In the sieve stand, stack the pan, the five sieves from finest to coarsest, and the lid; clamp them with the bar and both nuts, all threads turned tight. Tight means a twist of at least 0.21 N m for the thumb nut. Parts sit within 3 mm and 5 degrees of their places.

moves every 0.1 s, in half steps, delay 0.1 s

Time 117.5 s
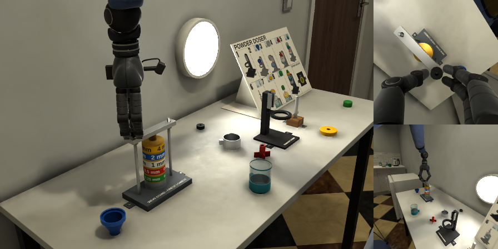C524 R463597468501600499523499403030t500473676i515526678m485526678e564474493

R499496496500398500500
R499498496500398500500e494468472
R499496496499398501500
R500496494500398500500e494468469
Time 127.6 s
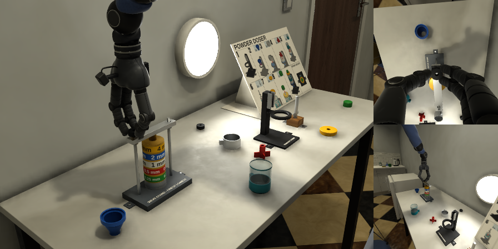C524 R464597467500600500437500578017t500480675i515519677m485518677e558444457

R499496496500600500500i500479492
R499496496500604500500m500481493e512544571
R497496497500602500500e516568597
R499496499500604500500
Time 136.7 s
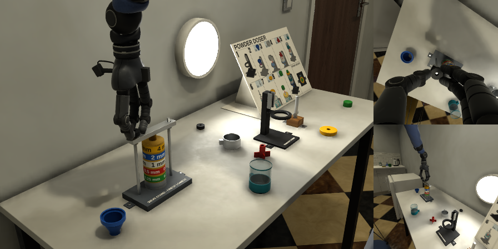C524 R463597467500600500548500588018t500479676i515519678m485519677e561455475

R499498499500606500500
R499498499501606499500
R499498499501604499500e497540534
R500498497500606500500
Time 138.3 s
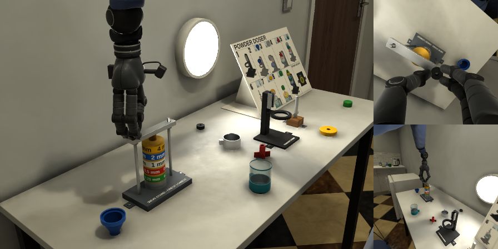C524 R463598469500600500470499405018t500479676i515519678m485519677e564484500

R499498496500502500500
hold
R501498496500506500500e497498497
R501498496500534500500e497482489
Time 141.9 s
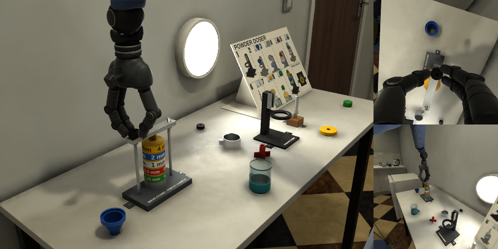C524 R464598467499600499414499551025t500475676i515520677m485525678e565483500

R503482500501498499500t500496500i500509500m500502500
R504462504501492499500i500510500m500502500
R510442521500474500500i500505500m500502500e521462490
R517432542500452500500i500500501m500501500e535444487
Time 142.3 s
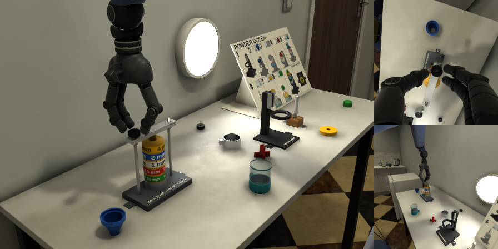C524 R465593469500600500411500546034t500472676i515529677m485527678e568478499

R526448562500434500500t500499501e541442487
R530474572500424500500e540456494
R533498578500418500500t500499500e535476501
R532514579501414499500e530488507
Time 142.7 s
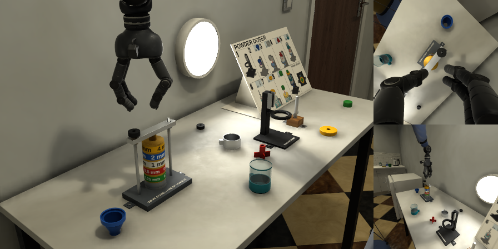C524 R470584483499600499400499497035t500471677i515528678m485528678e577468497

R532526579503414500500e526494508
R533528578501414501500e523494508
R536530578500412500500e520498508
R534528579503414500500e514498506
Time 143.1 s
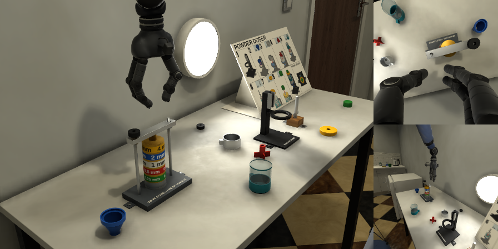C524 R477590501500600499422499438035t500470676i515528678m485528678e583466499

R534530582503412500500e511498503
R534534579501412501500e507500504
R534538579501412501500e501504504
R534538582501412501500e497506503
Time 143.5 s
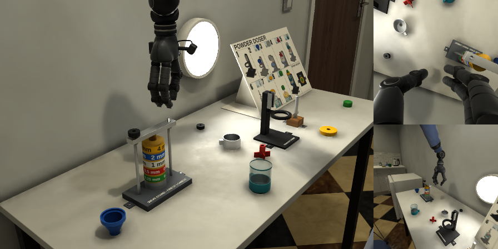C524 R485598519500600499476499403035t500470676i515528678m485528678e586465499

R533538580503412500500
R532536573503418500500e497522514
R532534571501422501500e509538531
R533534569500424500500e514550540
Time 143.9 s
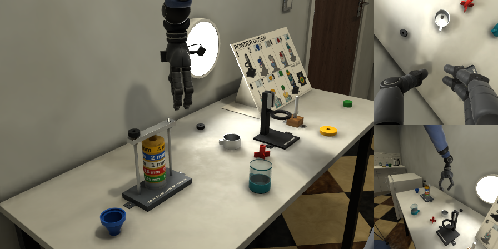C524 R491606536500600499539499408035t500470676i515528678m485528678e587468502

R532532571501424501500e512552540
R529534568501424501500e510554538
R529532568503424500500e507554535
R529534568503424500500e504556532
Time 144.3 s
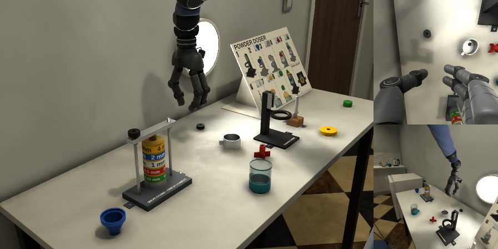C524 R498615553500600499583500444035t500470676i515528678m485528678e590478510

R529536568501424501500e503558531
R530542569500424500500e503562531
R529558562501430499500e500580537
R522572552503442500500e502590538
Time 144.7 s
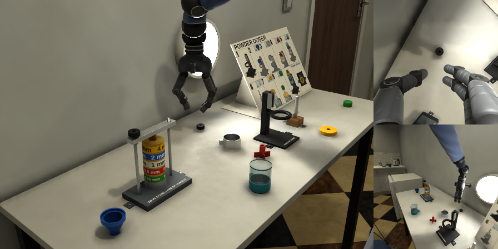C524 R504624568500600498600500497035t500470676i515528678m485528678e591491517

R516566532503462500500e503580531
R509546514501480501500e502564524
R501520501501492501500e500540514
R501504499
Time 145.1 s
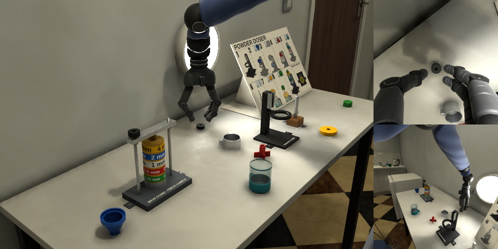C524 R507637575500600499598500521035t500470676i515528678m485528678e593502522

hold
hold
R497506497
R496516496e490534507
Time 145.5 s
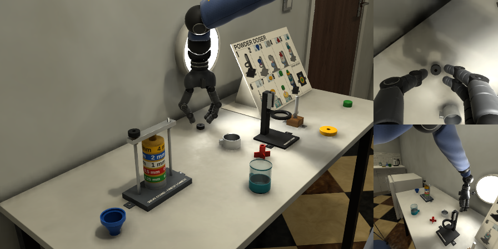C524 R507637575500600499598500522035t500470676i515528678m485528678e593503522

R497520494e497542511
R499520496t500504500i500495500m500496500e497542511
R500516497t500510500m500495500e494536509
R500510497i500494500m500495500e494528506
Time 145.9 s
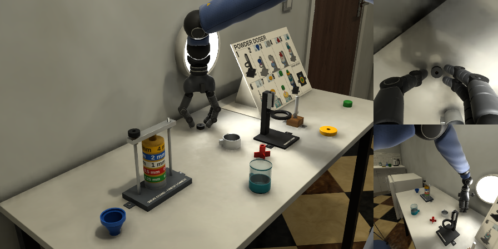C524 R506642574500600499598500522032t500472676i515526678m485526678e594509524

Rt500504500i500494500m500495500e496520504
Ri500498500m500495500
Rt500505499i500496499m500497499
Rt500516494i500489496m500490496
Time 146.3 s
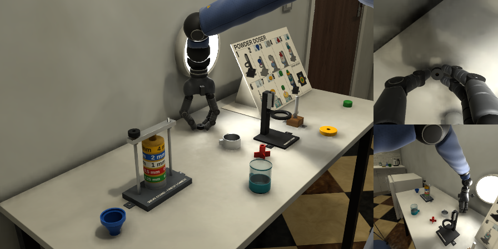C524 R506643575500600500598500522022t500477677i515522679m485521678e594511524

Rt500525489i500482493m500484493
Rt500519492i500485494m500487495
R500488497t500514494i500488495m500489496
R500478497t500513495i500488496e500510503
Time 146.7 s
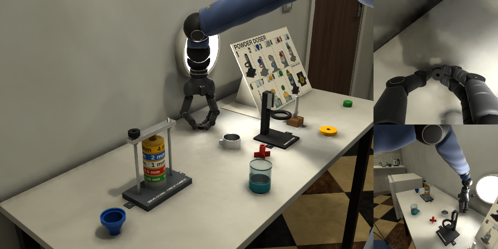C524 R506643575500600499598500522017t500482675i515521678m485521678e595510524

R500466497e506514506
R500462497e509514506
R500464497e504512504
R500472497e497514503
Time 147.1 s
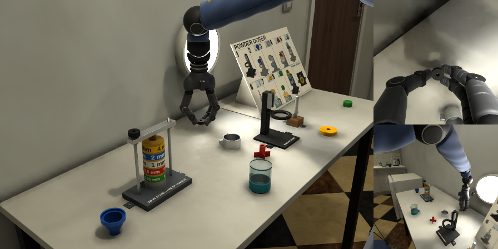C524 R506637575500600500598500522017t500481676i515521678m485521678e598511526

R500484497e493512501
Re492510500
hold
hold
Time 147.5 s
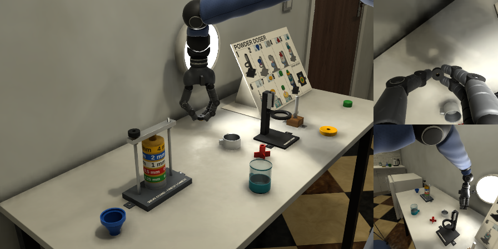C524 R506635574500600499598500522017t500481676i515521678m485521678e599511526

Ri500489496m500490496
Rt500513495
hold
R501494499
hold
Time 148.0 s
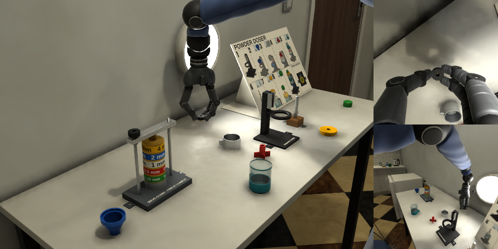C524 R506634575500600499598500522017t500481676i515521678m485521677e599511526

hold
hold
R499482490500496500500
R494462480500490500500
R490440459500480500500
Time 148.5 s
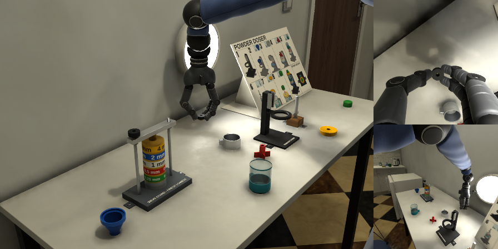C524 R506632574500600499597500524017t500481676i515521678m485521677e599509525

R487428436501468499500
R481430420501458499500t500515494i500487496m500488496
R478438411499454499500t500517492i500485494m500486495
R477444407499452499500t500520491i500483494m500484494
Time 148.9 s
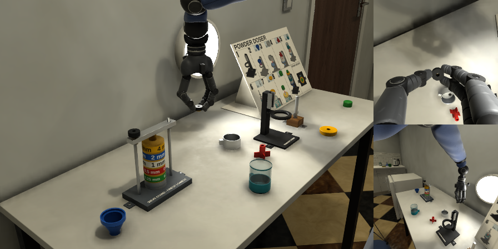C524 R503619560500600501588500548017t500481676i515521678m485521677e601497522

R477444407499452499500
R477442407497450500500t500521490i500482493m500483493
R477442404497450500500
R477446404499450499500
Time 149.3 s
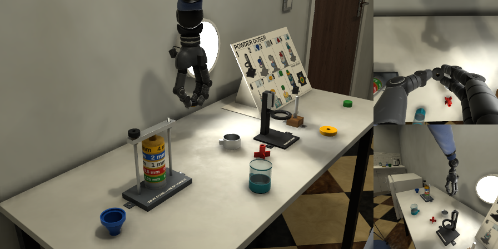C524 R499607540500600500565500576017t500482675i515521677m485521677e601486517

R475450403500448500500m500483494e481454473
R477452404499450501500t500521490i500481493m500482494e483454472
R477452401497450500500
R478452403499450499500m500482493
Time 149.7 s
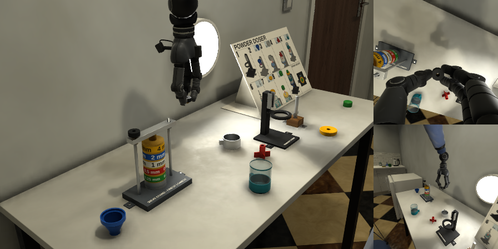C524 R494597520500600501532499595016t500482675i515521677m485520677e598475511

R475452403499448499500
R475464400497448500500
R477478404497450500500
R483496424499460499500
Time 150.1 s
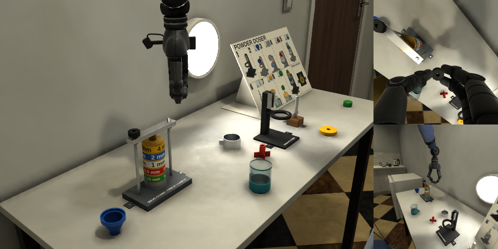C524 R489588499500600500493500600016t500482675i515521677m485520677e593467504

R487504451500474500500t500520491i500482493m500483494
R494506475499488501500t500518492i500484494m500485494
Rt500513495i500488496m500489496
hold
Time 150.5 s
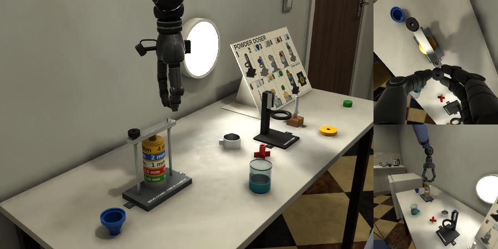C524 R487589490500600500476500597017t500482675i515521677m485520677e590466503

hold
hold
hold
hold
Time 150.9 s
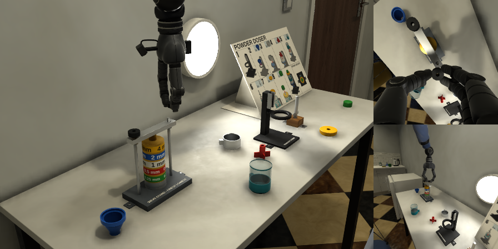C524 R487589490500600500477500597017t500481676i515521678m485520677e590466503

hold
R489506494
R480516492
R480524492
R490524493
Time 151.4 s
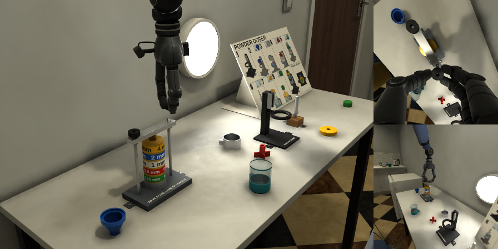C524 R484592489500600500477500597017t500481676i515521678m485520677e587468503

R497518494
R500510497500506500500
R497506497500540500500e493516507
R494502497501578501500
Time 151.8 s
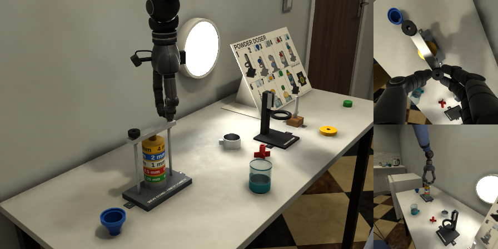C524 R483596489500600500482500598017t500481676i515521678m485520677e585471504

R496502496500596500500t500515494i500487496m500488496
R496502496500600500500t500518492i500485494m500486495
R499502496500600500500t500520491i500483494m500484494
R500502497500602500500e496534518
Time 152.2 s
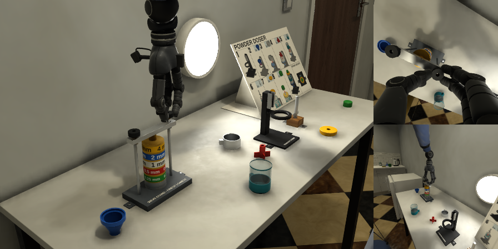C524 R482596489500600500550500587017t500481676i515521677m485520677e585477508

R501504499500600500500
R503502500500600500500i500483494
R503502503500600500500
R499504504499600499500e496530513
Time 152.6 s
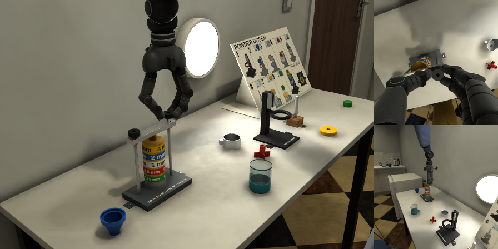C524 R482596489499600500595501530017t500481675i515521677m485520677e586484511

R497504503499600499500
R497504500500600500500
R499506499501602499500
R500506497501598499500t500520491
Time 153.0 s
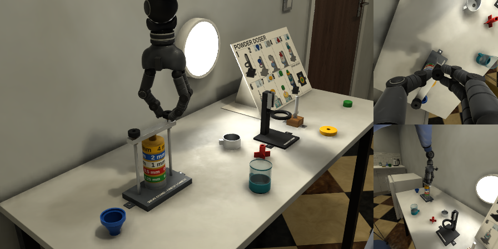C524 R482596490500600500590500457016t500482675i515521677m485520677e586489514

R501506496500596500500e500526511
R503504494500594500500m500484494
R503500494500592500500i500482493m500486495e503512506
R503500494500590500500e501494499
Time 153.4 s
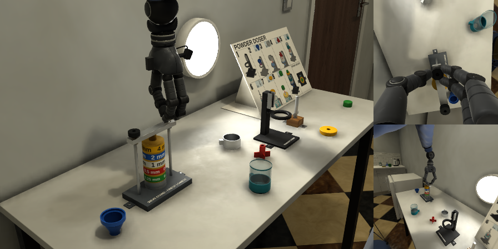C524 R483597491500600500541500409016t500481676i515520677m485518676e586493516

R503500494500592500500
R503500494500594500500i500484494m500487496e499518507
R503500494500594500500e501518507
R503500491500590500500e500494497
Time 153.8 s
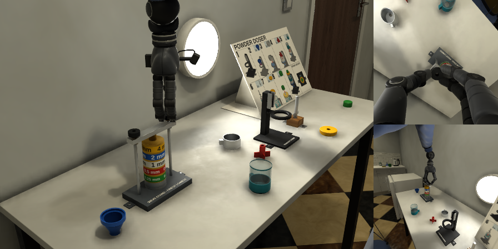C524 R483597491500600500474500403016t500481676i515520677m485518677e587493516

R503500491500590500500e500492497
R503500491500592500500e499510504
R501500490500594500500e499520507
R501500490500592500500e497496497
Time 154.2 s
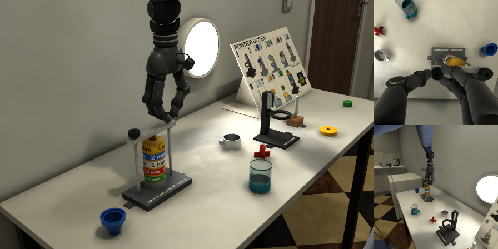C524 R484597491500600500419500442016t500481676i515520677m485518677e587493516

R501500490500590500500e499492496
R501500490500590500500e497510503
R499498490499588499500e497522509
R499494490497588500500e496506501
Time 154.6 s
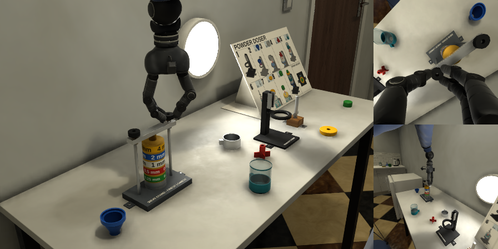C524 R484597490500600501400500504016t500481676i515520677m485519677e587493516

R499492490500588500500t500520491i500485495m500488496e499486493
R499488490500588500500e499494496
R499484490500572500500e499506501
R497486492500538500500t500519492i500485494
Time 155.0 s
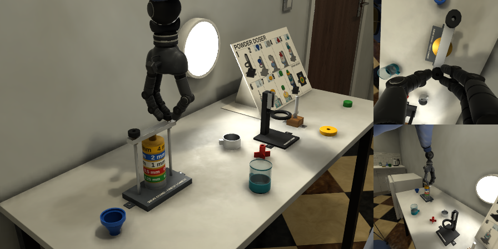C524 R484597490500600500423500563016t500481676i515521678m485519677e587492515

Rt500518492m500488495
Rt500517493i500486495
Rt500516493m500489496
Rt500509496i500492497m500494498
Rt500501500i500499500m500499500
Rt500499500i500501500m500501500
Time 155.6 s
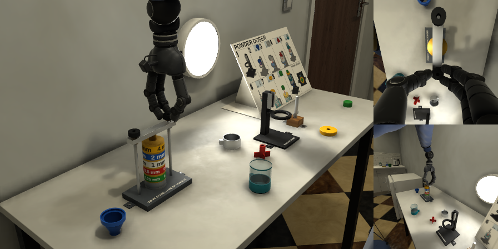C524 R484597489500600500429500570018t500481676i515521678m485520678e587492515

Rt500497500i500502500m500502500
Rm500501499
hold
hold
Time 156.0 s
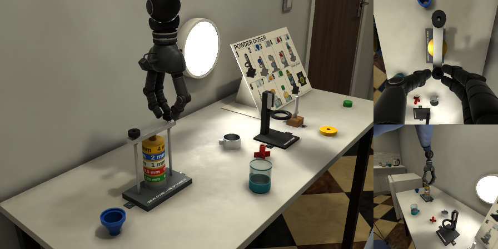C524 R484596489500600500429500570024t500478676i515524678m485524678e587491515

hold
R500498497500482500500t500496500i500502500m500502500
R501498499500444500500
R501498499500414500500t500496501m500503500e503484494
R500496500500404500500
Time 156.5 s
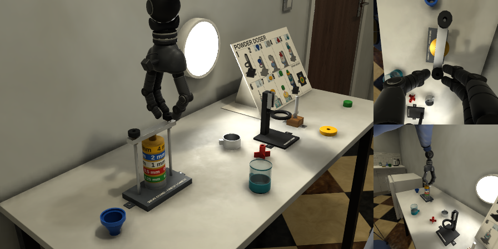C524 R484596489500600500413500549028t500475676i515525678m485526678e587490514

R500496500500402500500m500501500e500478492
R500500500500402500500t500499500
R500498500500402500500m500499500e499480490
R499498499500400500500
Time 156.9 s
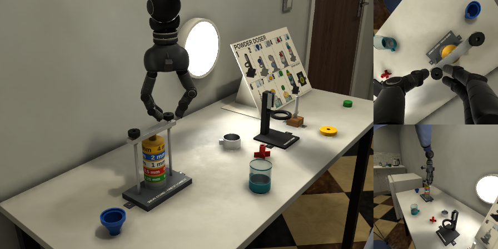C524 R484596490500600500403500477031t500473677i515526678m485527678e587484512

R499498499500402500500e499478487
R499498499500404500500
R499496499500404500500e496478487
R499498499500402500500
